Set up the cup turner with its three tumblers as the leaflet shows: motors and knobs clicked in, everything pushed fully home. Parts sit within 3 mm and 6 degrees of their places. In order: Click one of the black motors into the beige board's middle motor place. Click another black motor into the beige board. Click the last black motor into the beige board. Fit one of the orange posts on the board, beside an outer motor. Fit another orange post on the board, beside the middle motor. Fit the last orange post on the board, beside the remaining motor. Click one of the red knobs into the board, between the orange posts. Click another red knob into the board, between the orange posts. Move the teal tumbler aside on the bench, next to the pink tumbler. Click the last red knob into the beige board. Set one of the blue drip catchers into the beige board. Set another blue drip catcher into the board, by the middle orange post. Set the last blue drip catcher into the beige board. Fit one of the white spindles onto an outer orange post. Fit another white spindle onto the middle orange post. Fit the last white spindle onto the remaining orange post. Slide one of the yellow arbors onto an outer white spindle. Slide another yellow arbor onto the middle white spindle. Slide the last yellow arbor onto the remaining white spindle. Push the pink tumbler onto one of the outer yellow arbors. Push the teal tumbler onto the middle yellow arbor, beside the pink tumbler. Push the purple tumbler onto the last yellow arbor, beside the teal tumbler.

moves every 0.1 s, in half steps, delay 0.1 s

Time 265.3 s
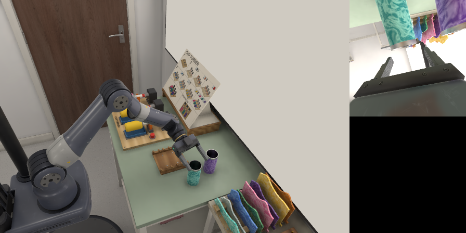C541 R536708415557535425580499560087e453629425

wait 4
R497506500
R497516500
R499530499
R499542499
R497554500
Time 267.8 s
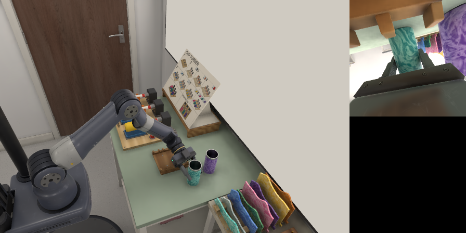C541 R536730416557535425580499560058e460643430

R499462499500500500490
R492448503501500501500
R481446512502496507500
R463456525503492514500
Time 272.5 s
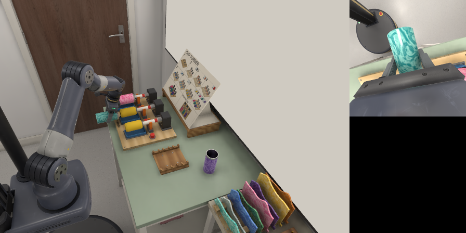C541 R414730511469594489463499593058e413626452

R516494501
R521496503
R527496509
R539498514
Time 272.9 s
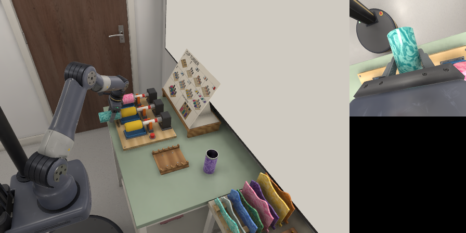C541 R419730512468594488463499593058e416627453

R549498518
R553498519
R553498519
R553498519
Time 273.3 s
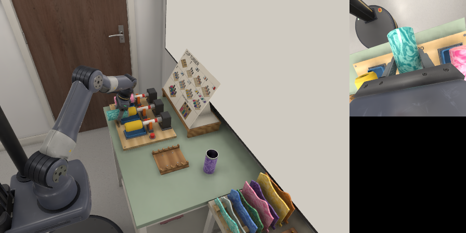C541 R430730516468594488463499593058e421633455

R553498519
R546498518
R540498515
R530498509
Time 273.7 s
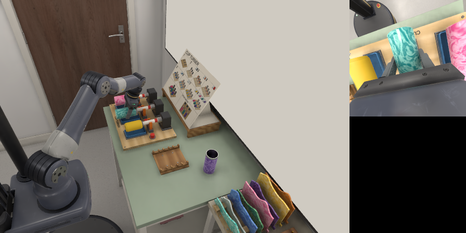C541 R441730521468594488463499593057e427641457

R520498505
R511498502
R507498501
hold
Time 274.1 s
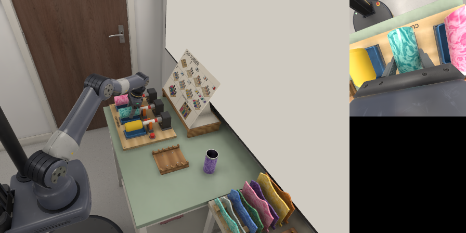C541 R443730522468594488463499593057e428643458

hold
R506500500500500500529
hold
hold
hold
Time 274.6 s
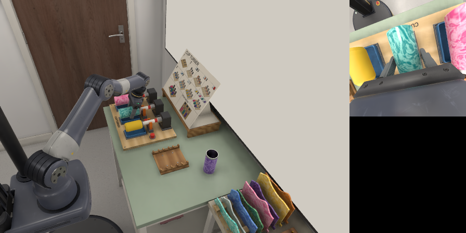C541 R445730522468594488463499593074e429644458

hold
hold
hold
hold
R497478497
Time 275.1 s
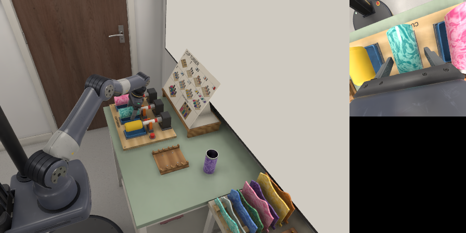C541 R444730522468594488463499593086e429644458

R500456497
R505436494500500497500
R511426488500502494500
R527440476500506489500
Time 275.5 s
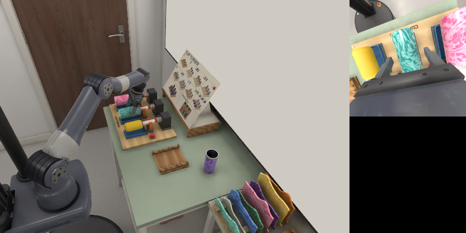C541 R445720521469594488463500593086e427638455

R545462463498510482500
R565474451496512475500
R576476442495516470500
R583476437495516468500
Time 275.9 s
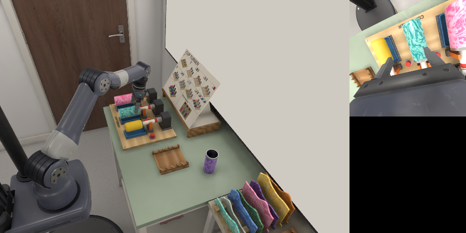C541 R457711513483598488471507596086e428628448

R583476437496516466500
R581474436496516466500
R581474436496516466500
R583478437494518465500
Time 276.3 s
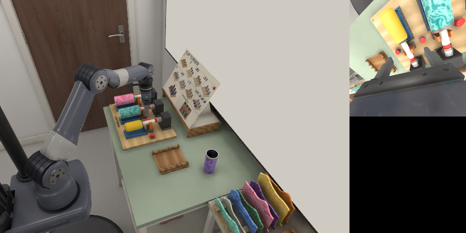C541 R475706499506599486486515598086e428621440

R584482436494518465500
R581486436495516468500
R581488436495516468500
R581492436494516465500
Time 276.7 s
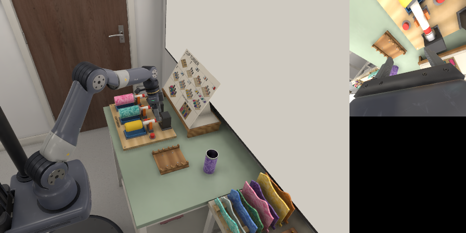C541 R493703486528594480504520598086e430617434

R582492435494518465500
R584490433496518466500
R581492433496516466500
R578494436496516466500
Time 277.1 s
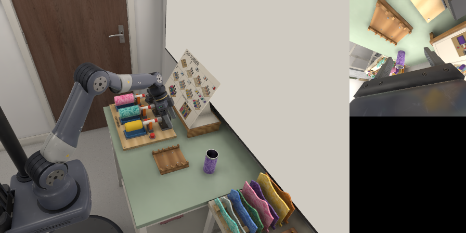C541 R511701472547583471522520595086e434617431

R578496436496516466500
R581500433494518465500
R577504435495518468500
R580508435494518465500
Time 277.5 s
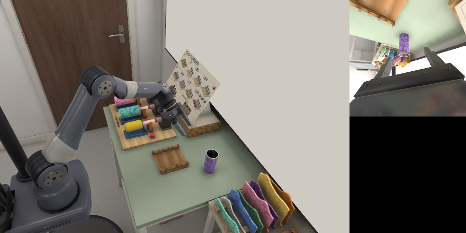C541 R529701458562568461539516591086e440621429

R580508435494516465500
R577508435496516466500
R575508436496516466500
R567508442496516469500
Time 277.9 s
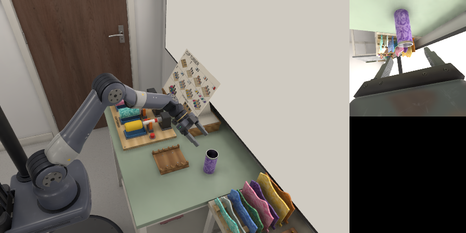C541 R546703444571550451553507584086e450629429

R556508448496514475500
R541512462496510480500
R523514478498504487500
R510514490500502494500
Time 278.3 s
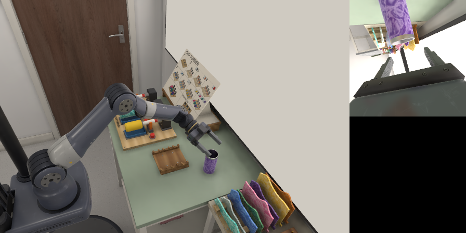C541 R557705435574536443561499579086e457637429

R501512496
R497510497
hold
R499500499
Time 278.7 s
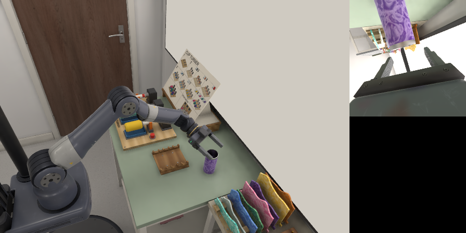C541 R558708434574535443562499579086e458639429

hold
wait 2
R499504499
R499514499
R499528499
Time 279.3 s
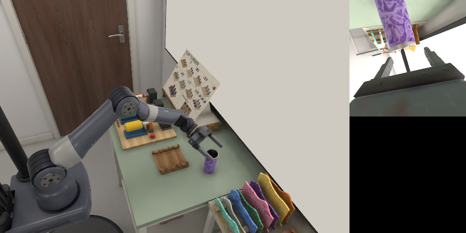C541 R558709434574535443562499579086e458640429

R500542497
R498554496
R497560497499500499500
R499554499
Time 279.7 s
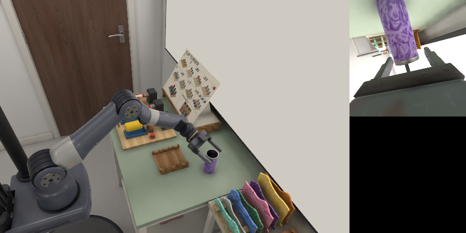C541 R558719434574535442562499579086e461647431

R499546499
R499532499
R499520499
R499508499
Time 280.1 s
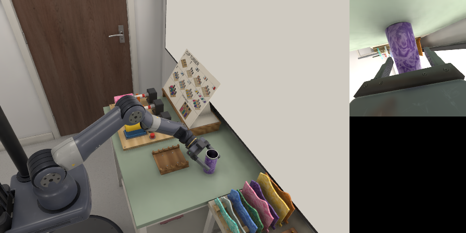C541 R558729434574534442562499579086e463652433

hold
hold
R499498499500500500460
R499498499500500500460
R500498497500500500460
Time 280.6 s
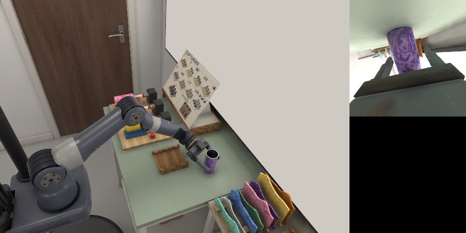C541 R558729434574534442562499579080e463653433

R500498497500500500460
R499498499500500500460
R499498499500500500460
R499496499500500500490
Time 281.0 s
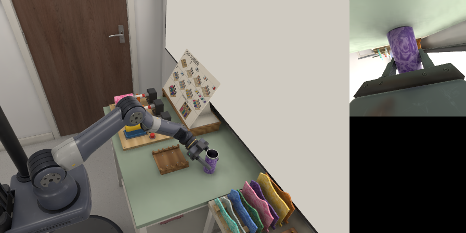C541 R558729434574534442562499579058e463653433

R499480499501500499490
R497460497501500501490
R487450499502498504500
R473452500502496507500
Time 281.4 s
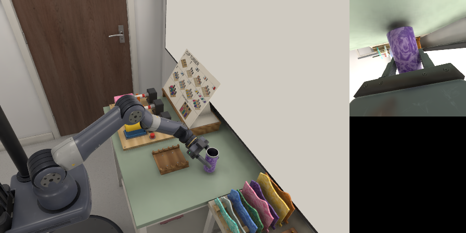C541 R558724434574535443562499579058e461647431

R451464503502494513500
R427478506502490518500
R407484509502488524500
R397486508504486528500
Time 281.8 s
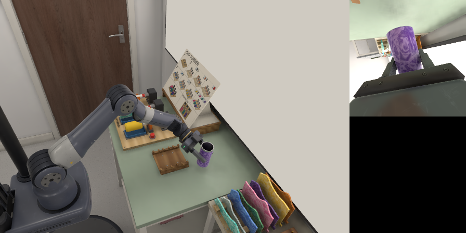C541 R545717435573544448556505583058e452631429

R390486510505486530500
R389484508504486531500
R390484510504486531500
R389484511504486531500
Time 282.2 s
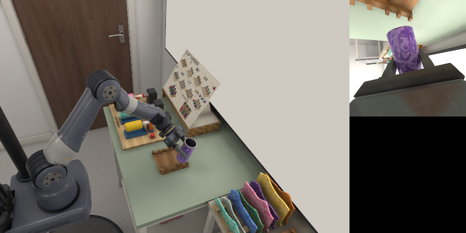C541 R522715438567561458544513589058e437616425

R387488513504486531500
R389492517505484532500
R389496523506484535500
R389500528504482537500
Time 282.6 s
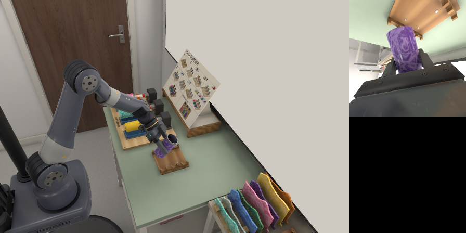C541 R498713442556576467530519594058e424606419

R389504534506482538500
R388504535506482538500
R388504535506482538500
R391506535506482538500
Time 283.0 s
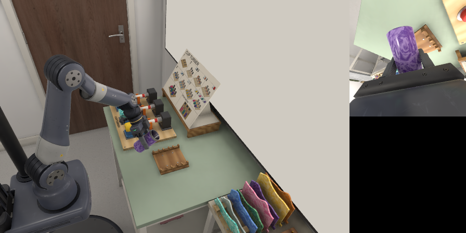C541 R473714449537590477510521597058e415601415

R394510541506480541500
R397514546506480541500
R399522553506480541500
R402528559506480544500
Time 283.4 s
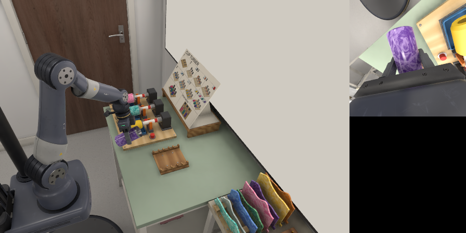C541 R450717459512598484490517598058e411601417

R406530563506478544500
R407528562507478542500
R416526556507482539500
R430522547507484534500
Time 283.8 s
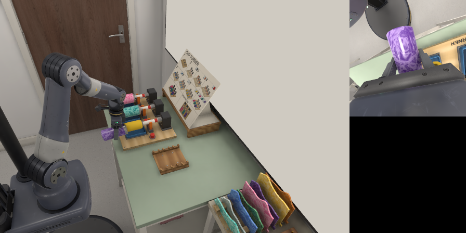C541 R429723472484598488470507595058e413606428

R450524533505488524500
R471528519502494515500
R493526513
R510520510
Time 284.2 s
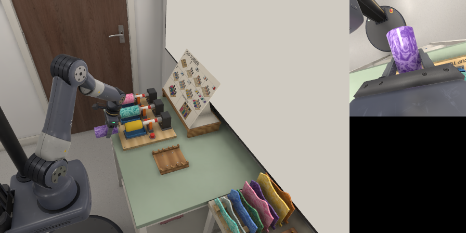C541 R420729479470595488463500593058e415611435

R519512506
R521504506
R516498504
R510498501
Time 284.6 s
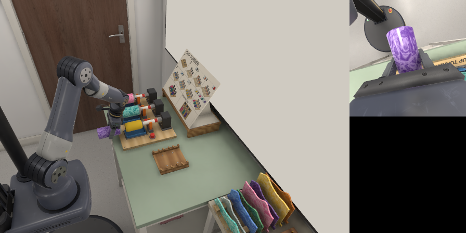C541 R424731481469594488463500593058e418613437

hold
hold
hold
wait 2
R506496500501500501500
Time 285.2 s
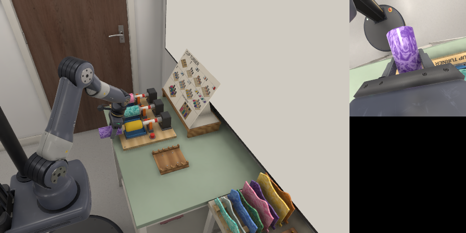C541 R425731481470595488463500593058e418614437

R511496502
R513496504500498503500
R516496504
R521496506
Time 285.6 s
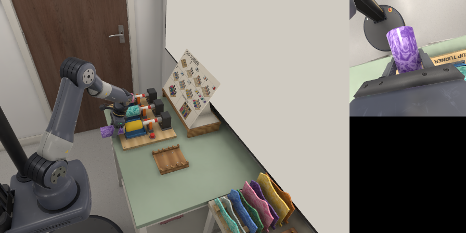C541 R428731482468594488462499593058e420615437

R527498509
R539498514
R549498518
R553498519
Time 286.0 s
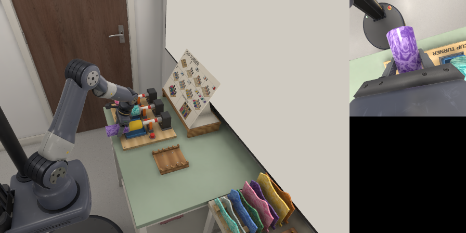C541 R436731485468594488462499593058e424618439

R553500519
R553498519
R552498521
R547500517
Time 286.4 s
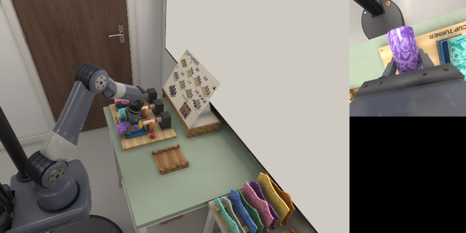C541 R448731490468594488462499593058e430624442

R539498514501500501500
R529498510
R521500506
R513500504
